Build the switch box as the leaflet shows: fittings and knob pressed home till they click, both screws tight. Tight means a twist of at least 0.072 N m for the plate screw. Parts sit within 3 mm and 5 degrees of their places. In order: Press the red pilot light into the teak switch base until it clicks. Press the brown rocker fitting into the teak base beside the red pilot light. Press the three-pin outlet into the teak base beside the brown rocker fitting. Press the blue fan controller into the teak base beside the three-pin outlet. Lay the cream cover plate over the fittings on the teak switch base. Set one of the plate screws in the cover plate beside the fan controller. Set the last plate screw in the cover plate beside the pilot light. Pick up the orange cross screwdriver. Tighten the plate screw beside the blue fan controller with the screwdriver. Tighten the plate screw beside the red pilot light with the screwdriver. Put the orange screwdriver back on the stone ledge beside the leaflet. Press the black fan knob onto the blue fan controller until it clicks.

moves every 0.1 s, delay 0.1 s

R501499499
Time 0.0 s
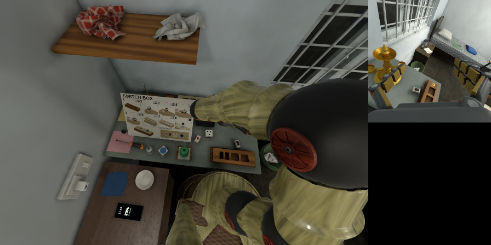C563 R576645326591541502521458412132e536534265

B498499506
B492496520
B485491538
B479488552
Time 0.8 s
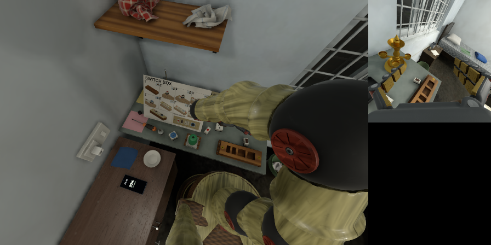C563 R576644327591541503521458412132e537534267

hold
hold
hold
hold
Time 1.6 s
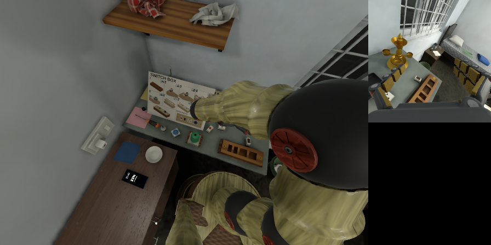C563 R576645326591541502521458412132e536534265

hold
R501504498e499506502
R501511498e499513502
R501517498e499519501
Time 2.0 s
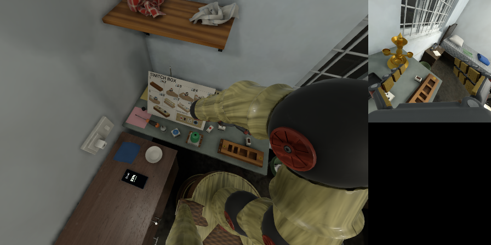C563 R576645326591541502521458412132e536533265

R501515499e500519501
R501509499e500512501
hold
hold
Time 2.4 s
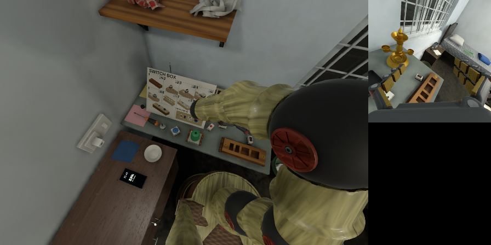C563 R576645326591541502521458412132e536534265

hold
hold
hold
R500501497504503501460
R500504495508506503460
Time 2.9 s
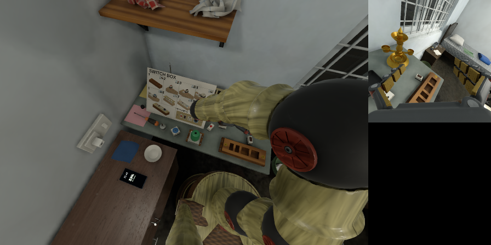C563 R576645326591541502521458412132e536534265

R500506493511509504460
R500507493514511505500
R498509492518515507500
R497512491520518508460
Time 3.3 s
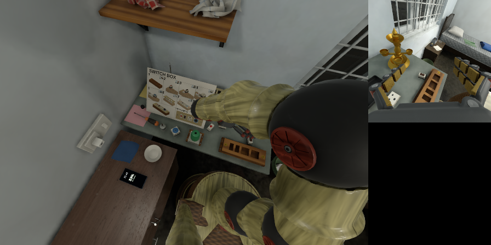C563 R576647325590544499513470405131e537534265

R497513491522520508460
R496514492524522507460
R495513493524523507460
R494513493524524507464
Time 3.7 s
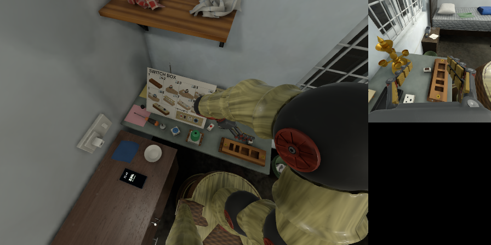C563 R574654321582556490484506402096e538535264

R493513494523525506500
R492512496522525506500
R491511497522525505500
R491511497521526505500
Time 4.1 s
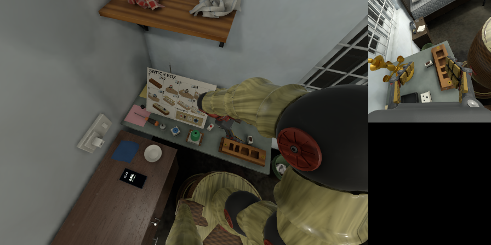C563 R570660320572568483449534421092e540535264

R491511498521527504500
R491509499520528504500
R490509500519528504500
R490508501519528503500
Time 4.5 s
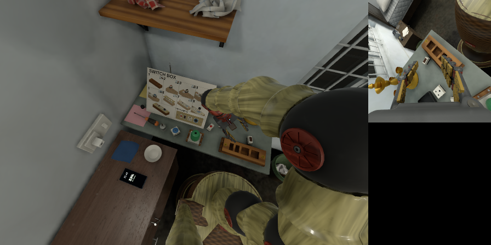C563 R566665319560577479422550461064e541536264

R490508502518529503500
R490507503517529503500
R490506505517529503500
R490506505516530502500
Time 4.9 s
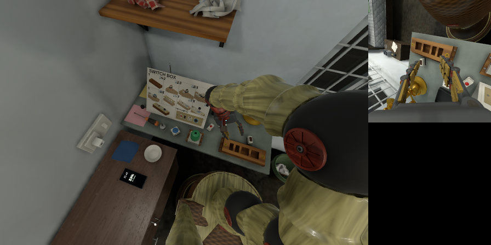C563 R561669321547585477414551511060e542537263

R490505505515531502500
R490504507515531502500
R491503508515531503500
R491503508514531503500
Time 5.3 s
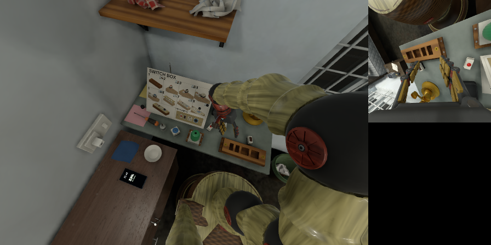C563 R557672324535591478430541558060e543537263

R491502509512532503500
R491502511512532502500
R492501512511532502500
R492501511511532503500
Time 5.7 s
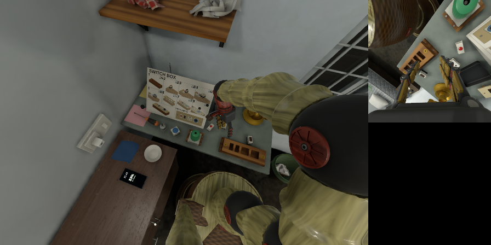C563 R552673329523596482464525590060e544538263

R493500512511533503500
R494499513510533503500
R494498514509532504500
R495498514508532504500
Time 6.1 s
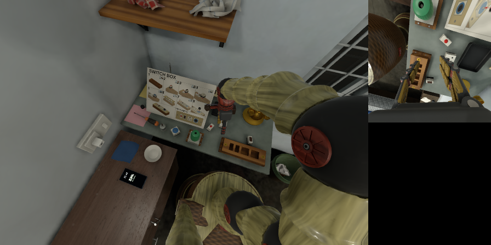C563 R549674334512599488511510599060e546538263

R496498513507530504500
R497497512507527503500
R498497510506522503500
R498497508505517502500
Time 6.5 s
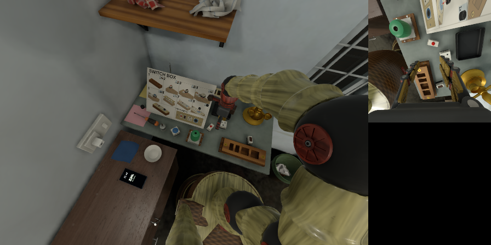C563 R547673341503600495553502585060e546538263

R499498505503512502500
R500498503502508501500
R501498501501504501500
hold
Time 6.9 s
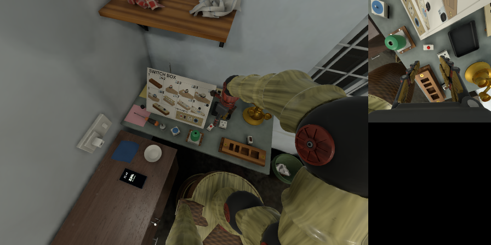C563 R546673344500600500568500573060e547538263

hold
hold
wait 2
R501497497
hold
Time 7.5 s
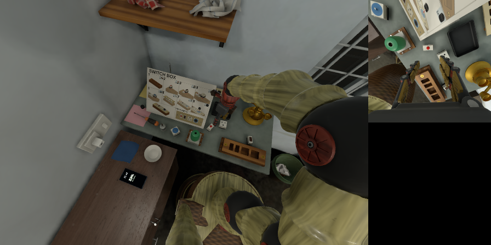C563 R546673344500600500569500572060e547538262

hold
hold
hold
hold
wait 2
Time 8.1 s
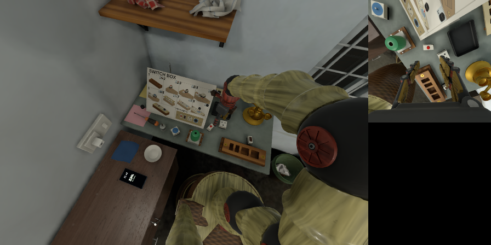C563 R546673343500600500569500572060e547538262

R498505501
R495513503
R491522505
R490526506
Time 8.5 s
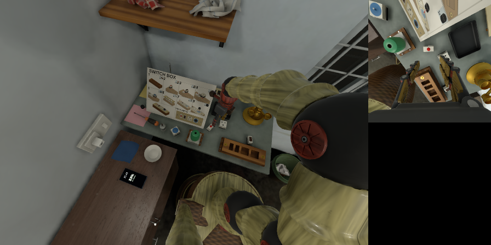C563 R545677345500600500569500572060e547539265

R490528505501499500500
R492525504
R495518502
R498511500
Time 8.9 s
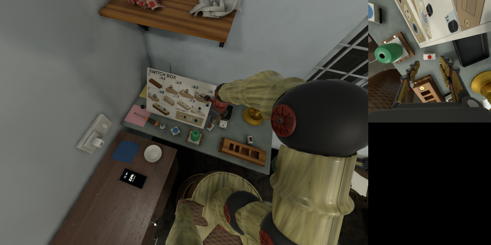C563 R541688347500600500569500573060e545544273

R499505499
hold
hold
R501498499
hold
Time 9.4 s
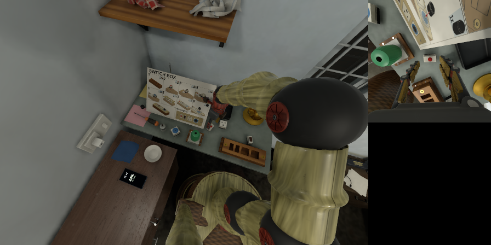C563 R540691348500600501569500573060e545545276

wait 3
R501504499
R501511499
R501516499
R501517500
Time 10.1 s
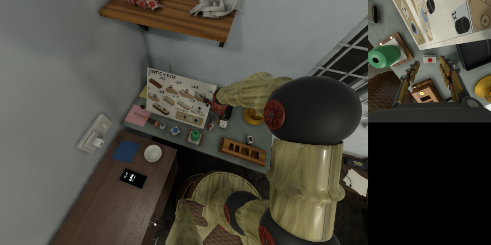C563 R540694348500600500569500573060e545546278

R501517499
R501515499
R501510498
R501505498
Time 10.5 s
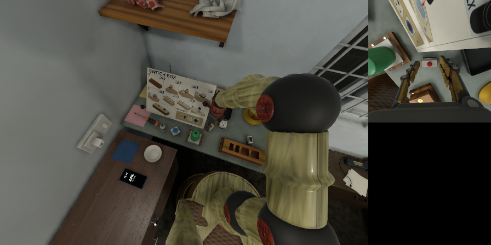C563 R541702348500600500569500573060e544550283

hold
hold
R500498499500500500460
R500498499500500500460
R501498499500500500460
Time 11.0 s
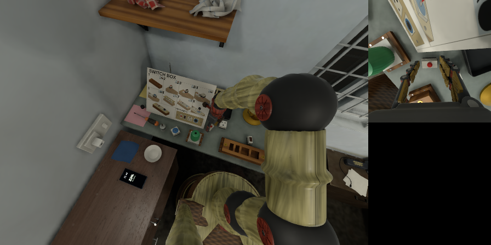C563 R541703348500600500569500573060e544551284

hold
R501499499500500500460
R500499499500500500460
R500499499500500500490
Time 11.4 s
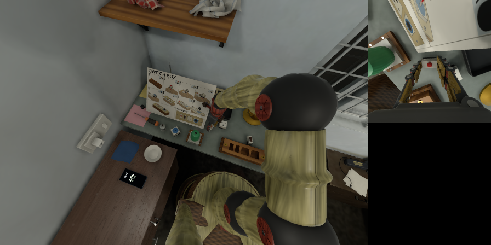C563 R541703348500600500569500573043e544551284

R500499499500500500490
R501499499500500500490
hold
hold
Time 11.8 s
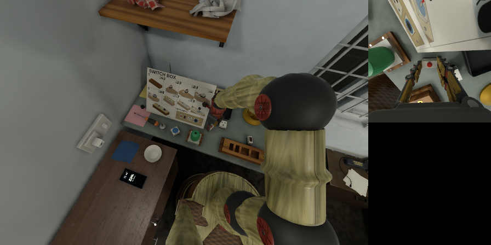C563 R541703348500600500569500573043e544551284

hold
hold
hold
R503492496500499500500
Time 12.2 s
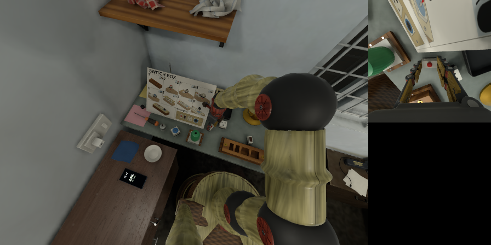C563 R541703348500600500569500573042e544551284

R505485493500497500500
R509478488500495500500
R514475482500493500500
R520474475500490500500
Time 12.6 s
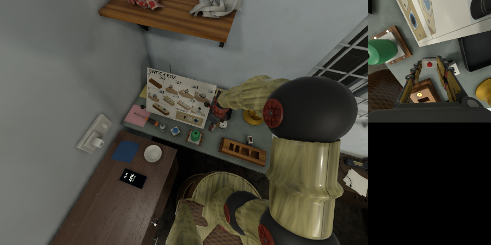C563 R543697344500600500565499576042e545547279

R524477469500489500500
R528484464499488500500
R530491462499488500500
R531497461499488499500
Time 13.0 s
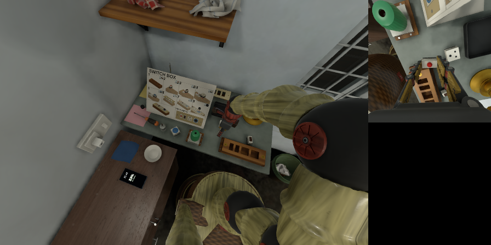C563 R554689332499600501551499586042e549541264

R530500462499489499500
R525502467499490499500
R520503474499492499500
R514503483499495499500
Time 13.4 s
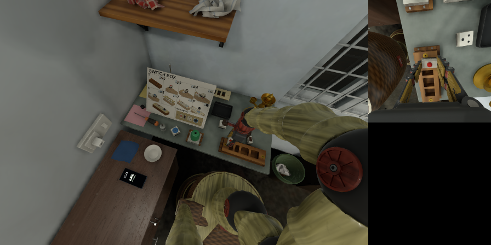C563 R565689317499600501537499593042e550539254

R508502490499497500500
R504501495
hold
hold
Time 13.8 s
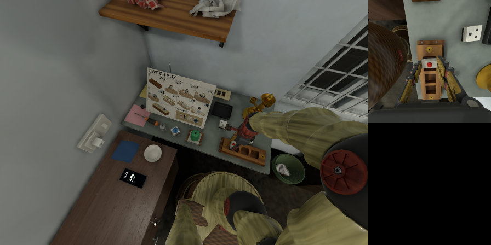C563 R568690314499600500533500594042e551539252

hold
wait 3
R501501499
R501503499
R500504499
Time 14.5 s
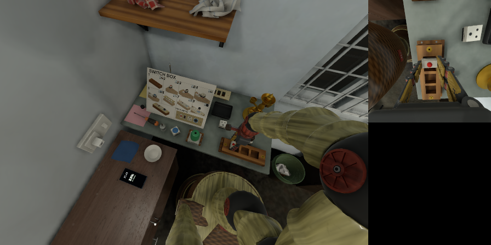C563 R568691314500600500533500594042e551539253

R500504499e500504503
R500504499
R500504498
R501504499
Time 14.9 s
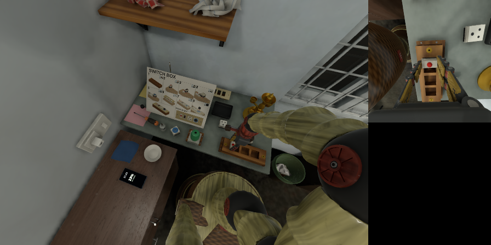C563 R568692314500600500533500594042e552539254

R501505499
hold
hold
R500498498
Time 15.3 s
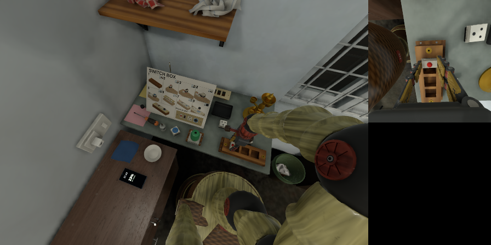C563 R568694314500600500533500594042e552540255

hold
hold
R501502499
R501506499
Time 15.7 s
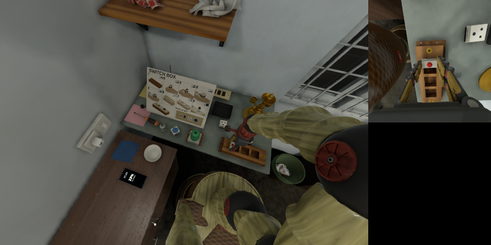C563 R568694314500600500533500594042e552540255

R500507499
R500507499
R500509499
R500512499
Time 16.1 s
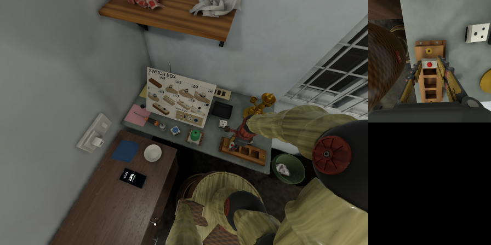C563 R568696315500600500533500594042e553541258

R500514499
R500515499500500500500
R500516499
hold
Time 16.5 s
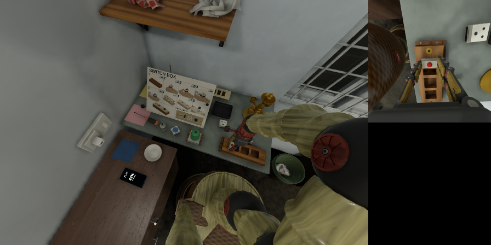C563 R568696315500600501533499594042e553541260

hold
R500511499
R500506499
R500502499
R500498499
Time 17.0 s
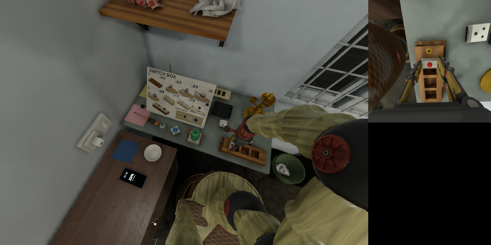C563 R568696314500600500533500594042e553541258

R500496499
R500495499
R500495498
hold
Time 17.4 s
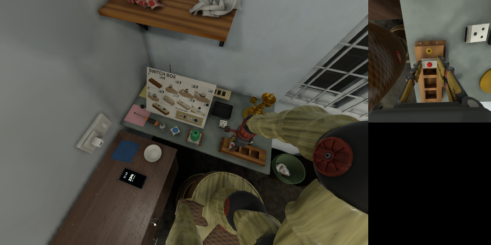C563 R568696314500600500534500594042e552541256

hold
hold
R501497499
hold
hold
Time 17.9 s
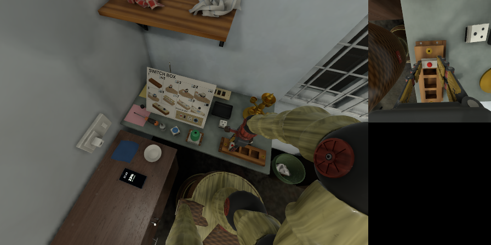C563 R568695314499600501534500594042e552540256

R501499499
R501501499500500499511
hold
R500499499
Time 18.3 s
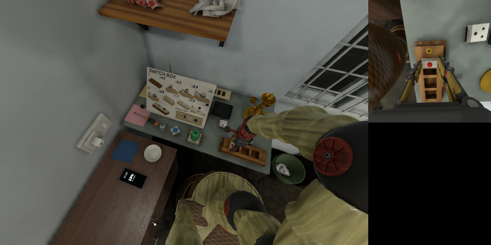C563 R568696314500600501534499594042e552541257

hold
hold
hold
hold
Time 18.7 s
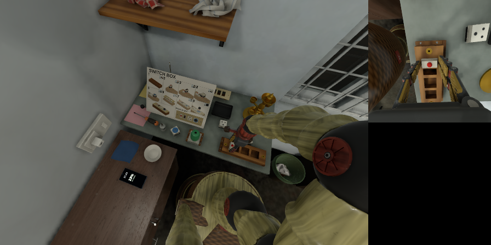C563 R568696314500600501534499594054e552541257

hold
R502493499
R504487500
R511483503500498500500
R518483505500496500503
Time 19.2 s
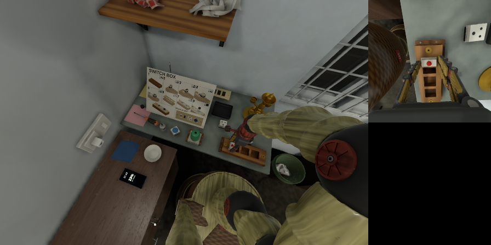C563 R568694314500600501534499594054e552540255

R529485510500494500500
R537489514500493500500
R543495516499492500500
R546500517499491499500
